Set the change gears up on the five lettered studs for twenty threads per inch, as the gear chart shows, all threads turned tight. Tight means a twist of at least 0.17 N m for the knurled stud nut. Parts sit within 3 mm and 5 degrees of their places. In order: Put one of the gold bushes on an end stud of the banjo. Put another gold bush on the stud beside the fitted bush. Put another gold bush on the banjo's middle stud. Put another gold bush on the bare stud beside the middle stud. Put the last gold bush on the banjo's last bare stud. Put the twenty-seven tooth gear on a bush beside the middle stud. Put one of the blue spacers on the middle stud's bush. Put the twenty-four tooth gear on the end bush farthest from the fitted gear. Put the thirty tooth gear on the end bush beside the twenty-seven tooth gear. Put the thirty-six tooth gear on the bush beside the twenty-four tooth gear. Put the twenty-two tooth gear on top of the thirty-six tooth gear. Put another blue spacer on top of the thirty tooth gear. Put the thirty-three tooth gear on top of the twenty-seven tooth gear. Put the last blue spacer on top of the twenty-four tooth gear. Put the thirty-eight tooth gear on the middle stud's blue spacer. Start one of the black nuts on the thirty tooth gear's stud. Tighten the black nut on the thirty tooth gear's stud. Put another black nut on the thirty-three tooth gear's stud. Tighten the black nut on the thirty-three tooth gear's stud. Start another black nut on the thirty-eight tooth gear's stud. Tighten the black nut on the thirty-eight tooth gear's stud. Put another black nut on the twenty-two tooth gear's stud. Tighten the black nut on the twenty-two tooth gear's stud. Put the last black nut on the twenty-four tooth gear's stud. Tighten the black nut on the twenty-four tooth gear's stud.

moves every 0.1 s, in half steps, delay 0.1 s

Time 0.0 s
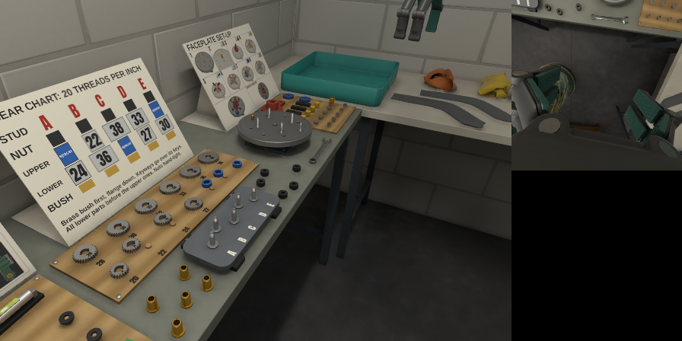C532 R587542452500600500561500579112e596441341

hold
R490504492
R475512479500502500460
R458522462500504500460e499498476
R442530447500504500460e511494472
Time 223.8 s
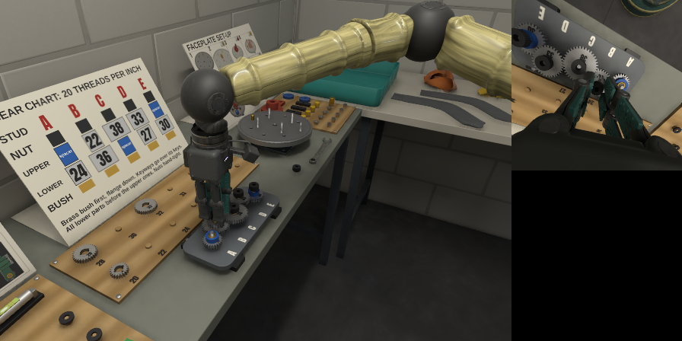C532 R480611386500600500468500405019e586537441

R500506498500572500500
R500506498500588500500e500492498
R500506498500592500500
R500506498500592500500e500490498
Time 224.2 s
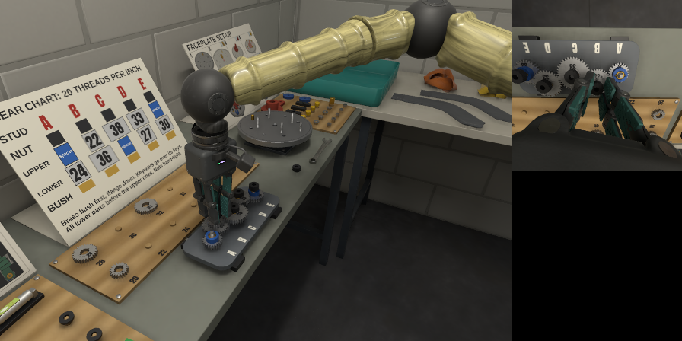C532 R480611386500600499419499441019e586535440

R500506498500586500500
R500506498500554500500e498496498
hold
hold
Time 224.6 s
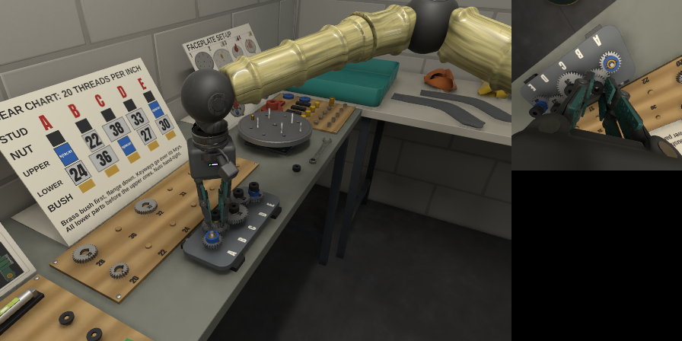C532 R480611386500600500402500478019e586533440

hold
R500506498500500500510
R500506498500500500509
hold
hold
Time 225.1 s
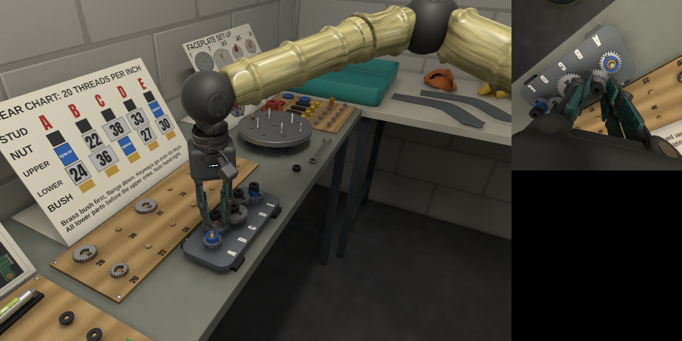C532 R480612386500600500402500478029e586534440

R500492500
R498480500
R498480500
R500488500500498500500
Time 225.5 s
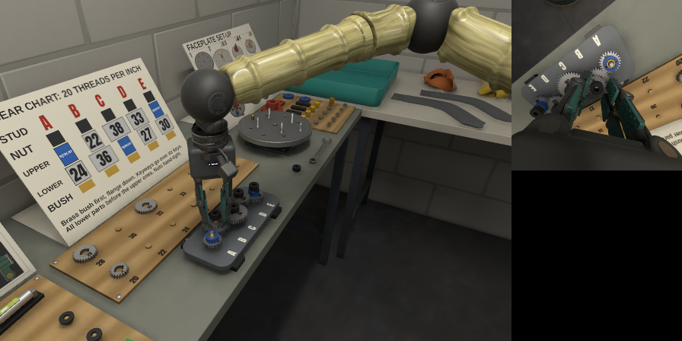C532 R480610386500600499402499478028e586533440

hold
R500500500
hold
R500500498500500500472
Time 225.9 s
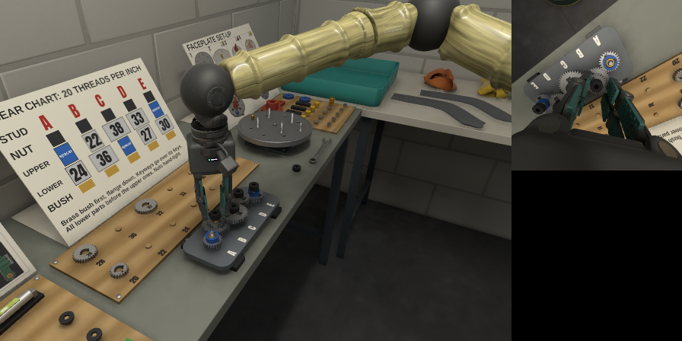C532 R480608386500600499403499477028e586532440

hold
R500500500
hold
hold
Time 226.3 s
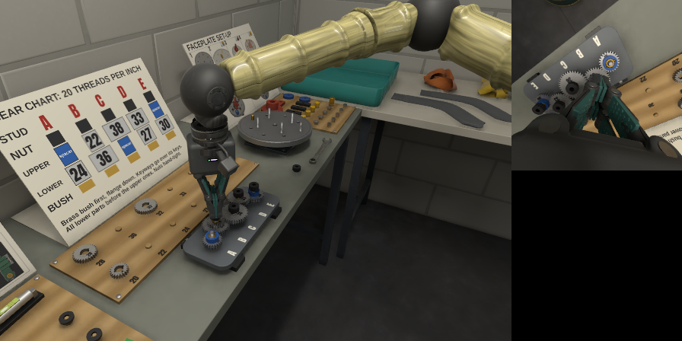C532 R480608386500600499403499477000e586532439

hold
R500504500
R500514500
R500516500500522500500e500508502
R500508498500564500500e500500500
R500508498500594500500e498488496
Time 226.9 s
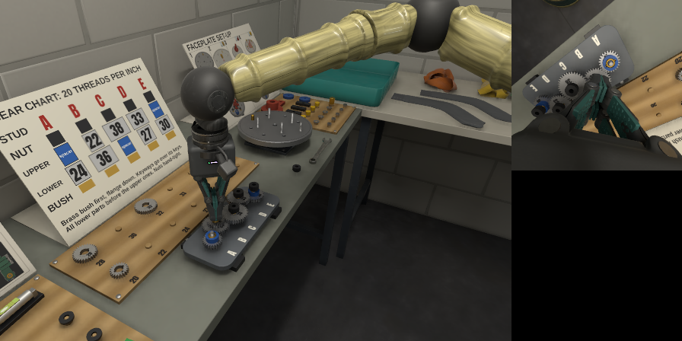C532 R480610386499600499400499491000e586532440

R500508498500602500500e496484494
R500508498500604500500e494488494
R500508498500604500500e496486494
R498508498500604500500e496486494
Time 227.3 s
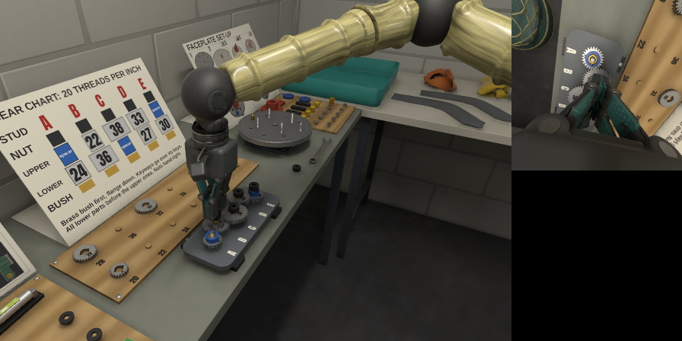C532 R480610386499600500416500555000e586529439

R498508498500602500500e496486494
R498508498500602500500e496480492
R498508498498604500500e498478492
R498508498498604500500e496480492
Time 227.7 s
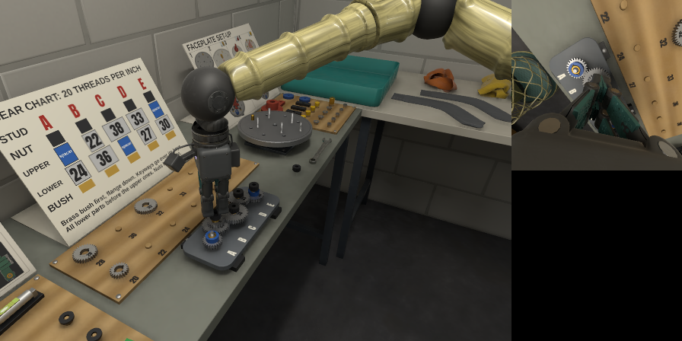C532 R480610386499600500479500598000e585525437

R498508498500604500500e494480490
R498508498500604500500e496478490
R498508498500602500500e495478488
R498508498500602500500e495476488
